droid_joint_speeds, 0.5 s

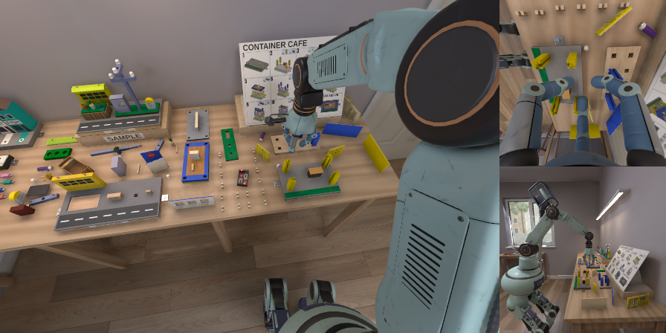R joints -11 23 97 -4 50 34, 481 88 908, 1 -1 -100, 93 -36 1, 31, tips 0 -23 146, 20 12 147, -21 12 146. Torso joints 214. Base. Camera 45 213 1448, 54 2 -84, 4 -100 0

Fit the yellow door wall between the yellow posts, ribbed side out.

[-0.24, 0.38, -0.50, 0.00, 0.15, 0.87, 0.78, 0.000, 0.000, 0.000, 0.000, 0.000, 0.000, 0.000, 0.000, 0.000, 0.000, 0.000, 0.000, 0.000]
